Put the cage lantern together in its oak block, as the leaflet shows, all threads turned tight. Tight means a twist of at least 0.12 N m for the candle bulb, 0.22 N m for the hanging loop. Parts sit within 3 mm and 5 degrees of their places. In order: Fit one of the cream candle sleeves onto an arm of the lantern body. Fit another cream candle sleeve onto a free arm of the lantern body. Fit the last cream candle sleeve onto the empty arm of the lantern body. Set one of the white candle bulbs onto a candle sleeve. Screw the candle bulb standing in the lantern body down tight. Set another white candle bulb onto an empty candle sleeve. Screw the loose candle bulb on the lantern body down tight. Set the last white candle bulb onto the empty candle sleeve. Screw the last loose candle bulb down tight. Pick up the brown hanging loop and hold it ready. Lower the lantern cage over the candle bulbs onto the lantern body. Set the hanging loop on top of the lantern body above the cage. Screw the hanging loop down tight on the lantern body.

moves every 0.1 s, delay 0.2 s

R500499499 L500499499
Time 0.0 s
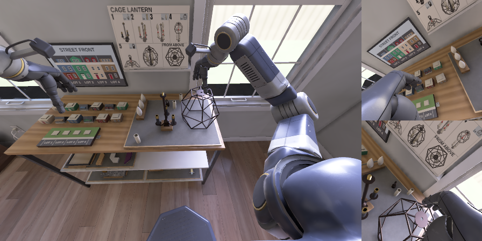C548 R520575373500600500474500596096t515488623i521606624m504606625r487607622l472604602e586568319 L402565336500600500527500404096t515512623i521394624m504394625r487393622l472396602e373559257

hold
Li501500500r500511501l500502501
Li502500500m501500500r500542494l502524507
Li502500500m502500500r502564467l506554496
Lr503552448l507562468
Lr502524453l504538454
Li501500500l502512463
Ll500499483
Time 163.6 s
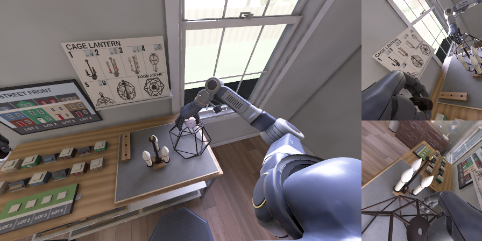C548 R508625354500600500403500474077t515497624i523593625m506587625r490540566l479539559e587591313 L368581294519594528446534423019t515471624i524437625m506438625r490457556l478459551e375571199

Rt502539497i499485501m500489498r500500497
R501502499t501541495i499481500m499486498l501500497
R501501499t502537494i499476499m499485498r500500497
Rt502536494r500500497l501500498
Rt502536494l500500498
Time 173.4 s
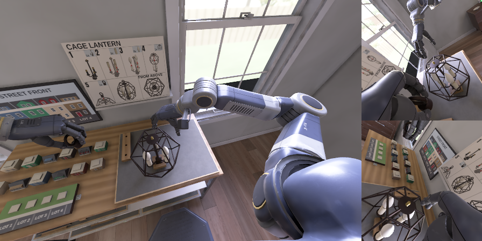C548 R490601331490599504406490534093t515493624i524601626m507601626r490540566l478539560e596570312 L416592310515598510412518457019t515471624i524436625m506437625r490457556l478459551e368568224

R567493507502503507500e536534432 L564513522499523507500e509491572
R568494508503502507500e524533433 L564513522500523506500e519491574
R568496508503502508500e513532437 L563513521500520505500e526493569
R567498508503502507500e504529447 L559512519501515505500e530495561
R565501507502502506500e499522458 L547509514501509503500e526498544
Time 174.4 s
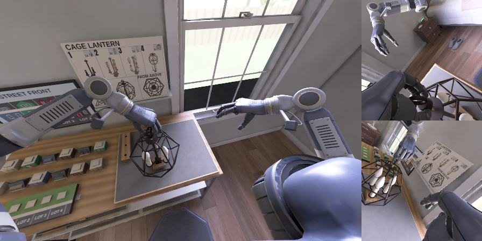C548 R553600338468594514415465538093t515493624i524601626m507601626r490540566l478539560e611597258 L466605327503600504400502506019t516471624i524436625m506437625r490457556l478459551e384563276

R500500499
hold
hold
hold
R498499499
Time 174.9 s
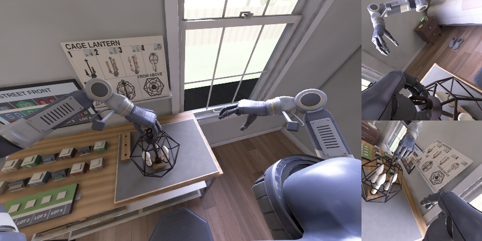C548 R554601338468594514414466539093t515493624i524601626m507601626r490540566l478539560e611597258 L466605326503600504400503506019t516471624i524436625m506437625r490457556l478459551e384563276

R497499499 L498499499
hold
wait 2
L499501500499500500500
L499502502498500500500
L500502502
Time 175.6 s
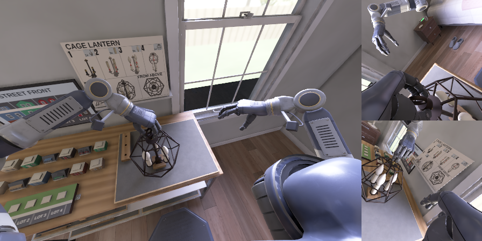C548 R553601339469594514414466539093t515493624i524601626m507601626r490540566l478539560e611597259 L465606327503600503400503506019t516471624i524436625m506437625r490457556l478459551e384563276

L500502500t501484495m500505498
L499503498
L499503498
L499503498
L500504499
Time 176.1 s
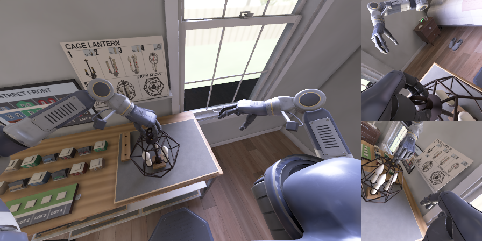C548 R553601338469594514414466539093t515493624i524601626m507601626r490540566l478539560e611597259 L465607327503600502400503506019t515471624i524436625m506437625r490457556l478459551e384565277

hold
hold
L499499498
hold
hold
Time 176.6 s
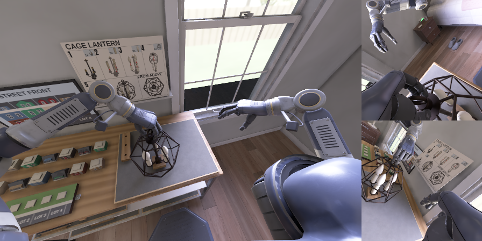C548 R553601338469594514414466539093t515493624i524601626m507601626r490540566l478539560e611597259 L465609327503600502400503506019t515470624i524436625m506437625r490457556l478459551e385565277

hold
L500499498500513501500
L500499498499528502500e520499523
L500500499499540502500
L500500499499548502500e538496534
L500499498500551502500
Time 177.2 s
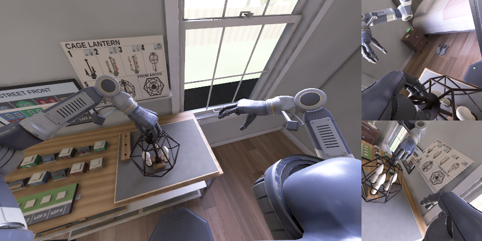C548 R553600338469594514414466539093t515493624i524601626m507601626r490540566l478539560e611597259 L465608327501600500413501550019t515470624i524436625m506437625r490457556l478459551e392565285

L499499497500550502500e543491529
L499499497500544501500e536480520
L499499497500534500500t501488497i498507498m500504499e528473513
L498499498500519500500t500496499i499502499m500501499
L498499498500507500500t500501500i500499500m500499500
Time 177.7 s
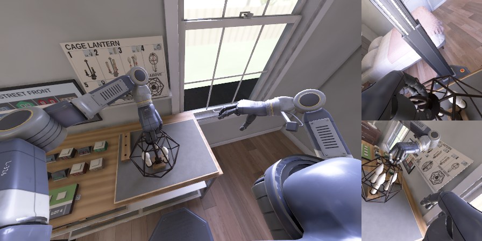C548 R553601338468594514414466539093t515493624i524601626m507601626r490540566l478539560e611597258 L465609327500600500470500595019t515471624i524436625m506437625r490457556l478459551e411557297

Lt500502500i500498500m500498500
Lt500503500i500497500m500496500
Lt500503500i500496500m500495500
Lt500505500i500495500m500494500r500501502l500500503
Lt500503500r500502506l500501503
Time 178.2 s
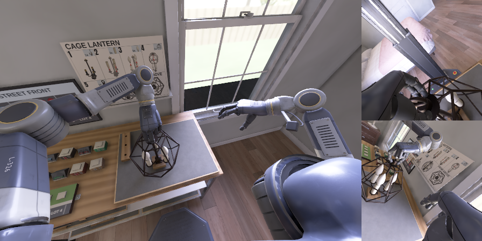C548 R553601338469594514414466539093t515493624i524601626m507601626r490540566l478539560e611597259 L465609327500600500476500597028t515475624i524432625m506432625r490457556l478459551e413556298

Lr500501504l501502506
L500497499500499500500r500501503l500501503
L500493499500497500500r500502503
L500486499502495501500r500502504l500500502
L501479498505494501500e495483496
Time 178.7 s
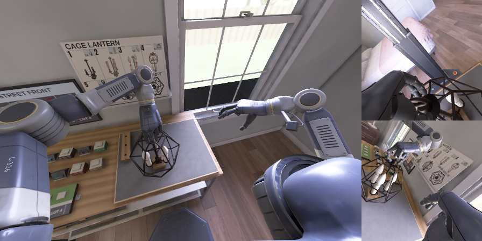C548 R553601338468594514414466539093t515493624i524601626m507601626r490540566l478539560e611597258 L466607327500600500474500597034t515478624i524429625m506429625r490459562l478460556e413556298

L501475497507492502500t500495500i499505500m500504500r500499503l501501503e492481494
L501474497508488503500e491483493
L501480499506481503500t500495500i500505500m500504500e489486491
L501489500504471502500i500502500m500501500e484488488
L500496500503464501500t500490498i500505499m500505499r500500498l500500499e479491485
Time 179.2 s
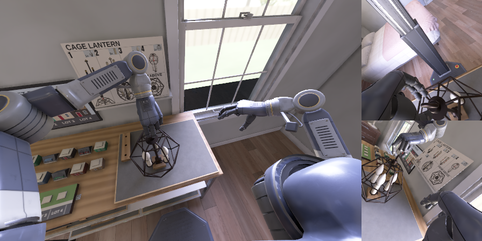C548 R553601338468594514414466539093t515493624i524601626m507601626r490540566l478539560e611597258 L466596327493599511449487585024t515473624i524434625m506433625r490460566l479461559e408548294

L499498500502462501500t500498500i500502500m500501500r499500500l500500501e478492483
L499497500502462502500t500492498i499504499m500504499r500500498l500500499
L500497500502462502500t500504501i500498501m500499501r500500501l500500501
L500498500501459503500i500498500
L499499501501453505500e488486483
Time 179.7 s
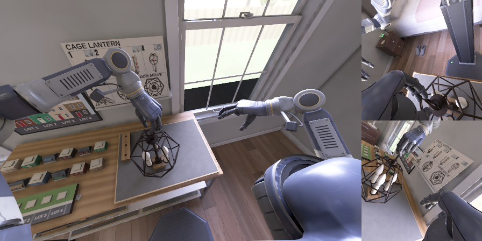C548 R553601338469594514414466539093t515493624i524601626m507601626r490540566l478539560e611597258 L466594328484598507409482537015t515466623i523437625m506436624r490460565l479461559e397542285

L498500501500449507500e490493488
L498500501499448507500e494499494
L498501501498448507500e500500500
L497503501496448506500e503502504
L497507500497452504500e504505506
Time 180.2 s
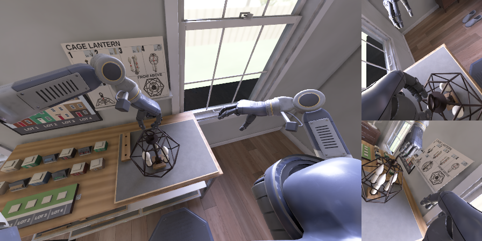C548 R553601339469594514414466539093t515493624i524601626m507601626r490540566l478539560e611597259 L465595329474595485418470451021t515471624i523435625m506434625r490460566l479461560e393539280

L497513499498460502500e503500503
L498515498500474500500
L499514498500491500500
L500511498500510500500
L502506499500528500500
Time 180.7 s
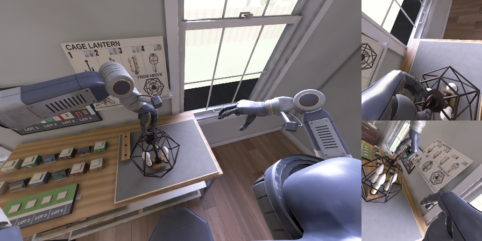C548 R553601339469594514414466539093t515493624i524601626m507601626r490540566l478539560e611598259 L465601328485594469461466415021t515471624i523435625m506434625r490460566l479461560e394540282

L502502499500542500500e500518506
L503500497500551500500
L503499496500556500500t499500500e507521512
L503500495500558500500e511519514
L502500495500558500500t498500500e513516514
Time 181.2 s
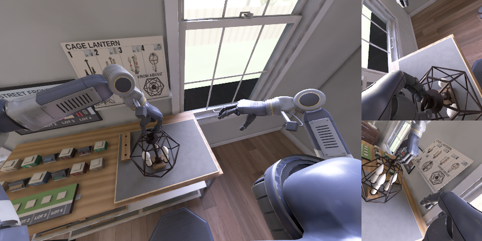C548 R553601339469594514414466539093t515493624i524601626m507601626r490540566l478539560e611597259 L466603328467594488412465468022t516472625i523434625m506434625r490460566l479461560e395550286

L501499494499558500500e516510514
L500499494499559500500e516503512
L499500494500559500500e516501511
L497500494500558500500t498499499i501501500e515502510
L497499495500558500500t498498499e514497508
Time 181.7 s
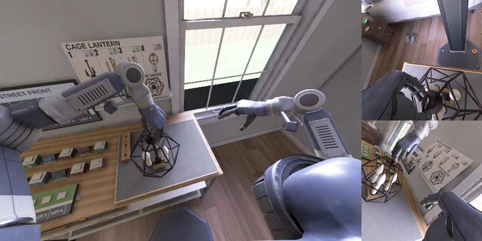C548 R553601338468594514414466539093t515493624i524601626m507601626r490540566l478539560e611597258 L467603327474594523431465564023t516473625i523434625m506434625r490460566l479461560e402554292

L496499496500558500500e512482504
L496499496500558500500e512474502
L495499497499557500500e509474499
L495500497499556500500e507483499
L495499498500550500500e502493499
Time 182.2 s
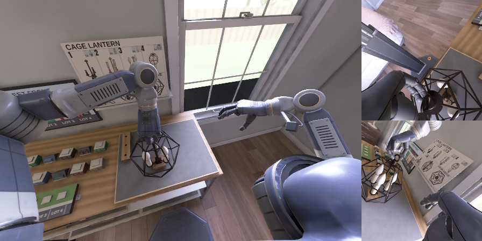C548 R553601338469594514414466539093t515493624i524601626m507601626r490540566l478539560e611597258 L466603326509594533525466591023t515472624i524434625m506434625r490460566l479461560e408546294

L496499499500539500500t499498500i499501500e501498500
L497499499500524500500
L499500498500510500500
hold
Lt499497499
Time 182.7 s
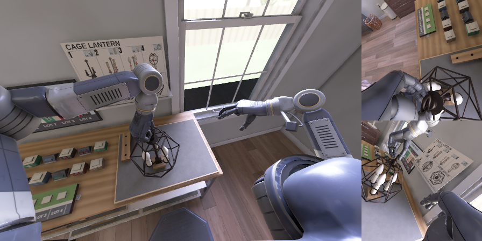C548 R553601338469594514414466539093t515493624i524601626m507601626r490540566l478539560e611597258 L466603326526594522572466561023t515472625i523435626m506434625r490460566l479461560e408544293

L499499499
L500497499500493500500
L501494498500481500500
L502489497501467500500e501495499
L503485498501453500500e502491498
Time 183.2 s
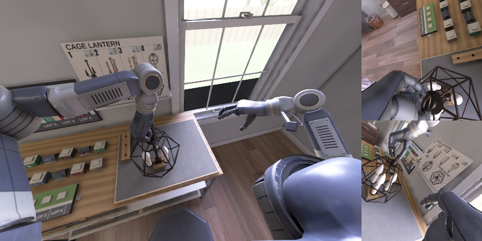C548 R553601338468594514414466539093t515493624i524601626m507601626r490540566l478539560e611597258 L466601326521594527558466574021t514471624i523435625m506434625r490460566l479461560e409544293

L503484499501445500500t501500500e500491497
L504487500500443500500t501501501e497494496
L503491501500442500500t501502501i500499500e494493494
L502495502501442500500e490494492
L501498503501442500500e488493490
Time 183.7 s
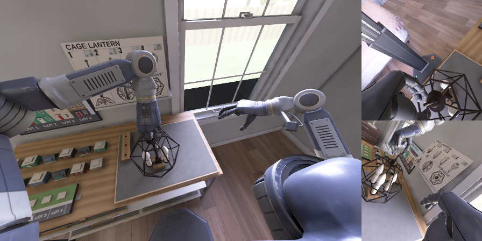C548 R553601338468594514414466539093t515493624i524601626m507601626r490540566l478539560e611597258 L467595327487594532467465588022t515471625i523435625m506434625r490460566l479461560e408539291

L500499502501442499500e485501491
L499499502501442499500
L498500503500442500500e484504490
L498500503500442500500e485506491
L498500502501442500500
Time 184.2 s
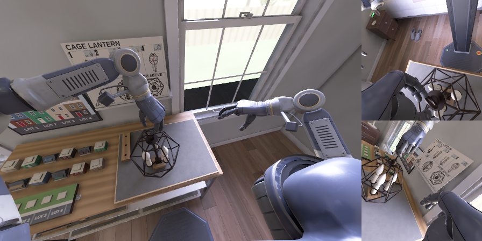C548 R553601338468594514414466539093t515493624i524601626m507601626r490540566l478539560e611597258 L466594328466594507409465520022t515472625i523434625m506434625r490460566l479461560e400538286

L496500501501443500500e489494488
L495503500501444500500e491500492
L496507500501447499500e492509497
L496512500500453499500e495508499
L497514499500465500500e499502500
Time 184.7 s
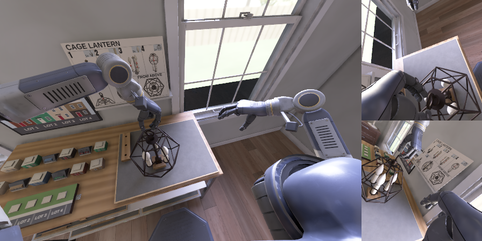C548 R553601339468594514414466539093t515493624i524601626m507601626r490540566l478539560e611598259 L465597328479594473443466425022t515472625i523434625m506434625r490460566l479461560e394539282

L499514498500485500500e500503501
L501511498500505500500e498508502
L501507498500522500500e498514504
L502502498500536500500e499518506
L503500498500548500500
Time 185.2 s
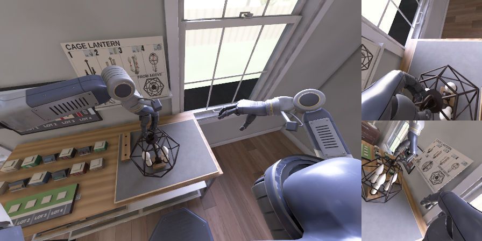C548 R553601339468594514414466539093t515493624i524601626m507601626r490540566l478539560e611597259 L465603328481594471448465422022t515472625i523434625m506434625r490460566l479461560e393543282

L503500497500555500500e506520511
L503500496500557500500
L502499495500558500500i501501500e513517514
L501500494500558500500t499499499e515513514
L500500494500558500500e515505512
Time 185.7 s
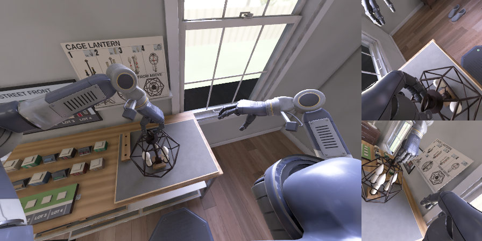C548 R553601338469594514414466539093t515493624i524601626m507601626r490540566l478539560e611597258 L466603328465594500406465501024t516473625i523434626m506434625r490460566l479461560e397553288

L499500494499558500500t499498499i500501500e517500512
L498499494499558500500e515501510
L497499494500558500500e514501509
L497499495500558500500e513488506
L496499496500558500500i500502499e513475503
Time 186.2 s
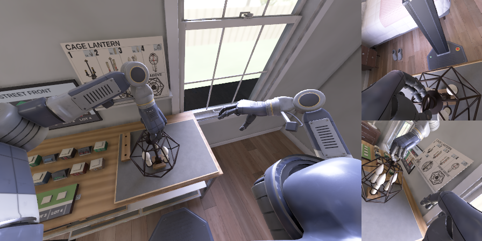C548 R553601338469594514414466539093t515493624i524601626m507601626r490540566l478539560e611598258 L467603327488594532467466588023t515473624i524434626m506434625r490460566l479461560e405555293

L495499497500557500500t499497500e511472500
L495499497500557500500e508479499
L495499498500553500500e503490499
L496499498499545500500e501497500
L497500499500531500500t498497499e500499500
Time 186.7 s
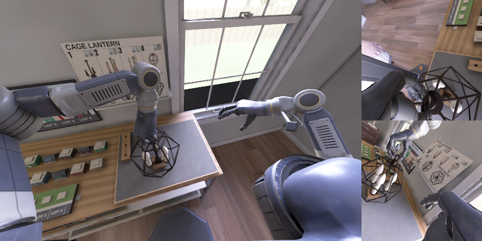C548 R553601338468594514414466539093t515493624i524601626m507601626r490540566l478539560e611597258 L466603326521594527558466574023t515472625i524435625m506434625r490460566l479461560e408544293

L498500499500515500500
hold
hold
L500496498501486500500
L501492498501471500500e502498500
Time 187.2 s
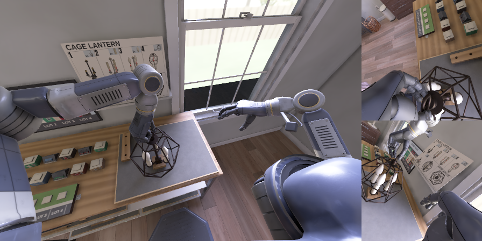C548 R553602338468594514414466539093t515493624i524601626m507601626r490540566l478539560e611598258 L466603326526594522572466560022t515472624i524435625m506434625r490460566l479461560e408544293

L503487498500458500500i500500501e503495500
L504484499500448500500t500499500e501493498
L504485500501443500500t501501500i500499500e498492496
L503488500501442500500e494493494
L502493501500442499500e491494493
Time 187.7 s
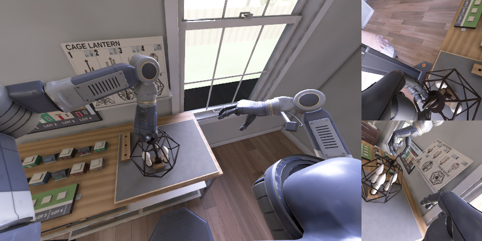C548 R553601338468594514414466539093t515493624i524601626m507601626r490540566l478539560e611597258 L467597326501594534506465594020t514470624i524435626m506434625r490460566l479461560e409541292

L501497502500442499500t501501500e489494491
L500499503501442500500
L500499503501443500500e485502491
L499499503500443500500
L498500503500442500500e485501489
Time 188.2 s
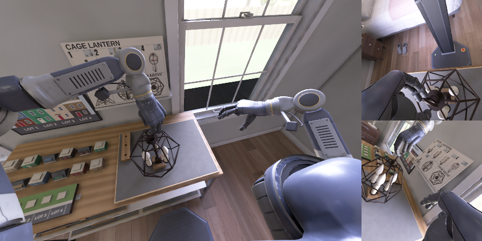C548 R553601338468594514414466539093t515493624i524601626m507601626r490540566l478539560e611597258 L467595328470594518420465548022t515471624i524435625m506434625r490460566l479461560e403538288

L497500502501442500500e485503489
L497500501501443499500
L496502501501444499500e490497490
L496505500501445500500e492503495
L496509499500450500500e494509499
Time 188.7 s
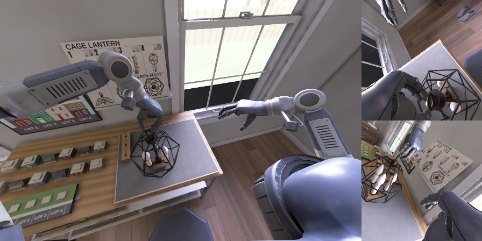C548 R553601339468594514414466539093t515493624i524601626m507601626r490540566l478539560e611597259 L465596329472594480425466444022t515471624i524435625m506434625r490460566l479461560e395538282

L496513499500457500500e497507500
L498515499500475500500
L500513499500495500500
L501509499500514500500
L501504498500528500500
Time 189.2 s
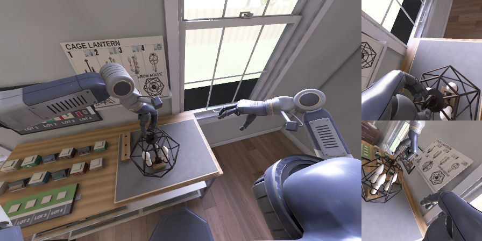C548 R553601339468594514414466539093t515493624i524601626m507601626r490540566l478539560e611597259 L465602328484594470457465416022t515471624i524435625m506434625r490460566l479461560e394541282

L502501497500542500500e499519506
L503500497500552500500e503520509
L503499497500556500500e507519511
L503500495500558500500
L502499494500558500500e514515514
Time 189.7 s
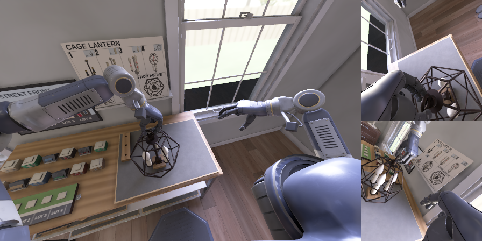C548 R553601338469594514414466539093t515493624i524601626m507601626r490540566l478539560e611597258 L466603328467594489411465470023t516472624i524434625m506434625r490460566l479461560e395551286

L501499494499558500500t499500501e514507512
L500500494499558500500e516502512
L499500494500558500500e516501511
L497500495500558500500t499498500e514501509
L496499495500557500500i500501501e514494508
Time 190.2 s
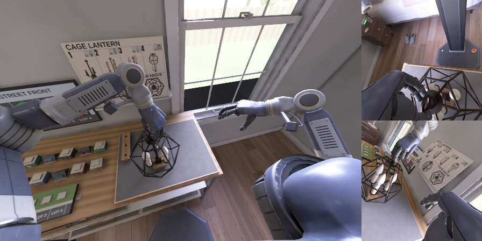C548 R553601338468594514414466539093t515493624i524601626m507601626r490540566l478539560e611597258 L467603327478594527440465572024t515474625i524434625m506434625r490460566l479461560e402555292

L496499496500557500500t498497499e513483505
L496500496500558500500e512475502
L495500497500558500500e511473500
L495499498500556500500i500502499e506482499
L495499498500549500500t499497499e503494500
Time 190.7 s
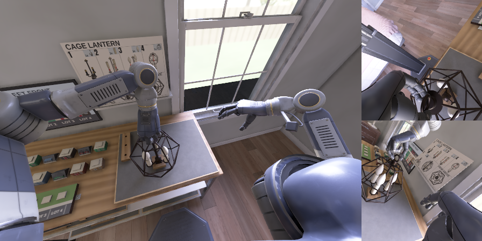C548 R553601338468594514414466539093t515493624i524601626m507601626r490540566l478539560e611597258 L466603326509594533526465590023t515473625i524434626m506434625r490460566l479461560e408546294

L496500499500539501500e501499500
L498500499500522500500t500497499e501499500
L499499498500508500500
L499499498t500497499
hold
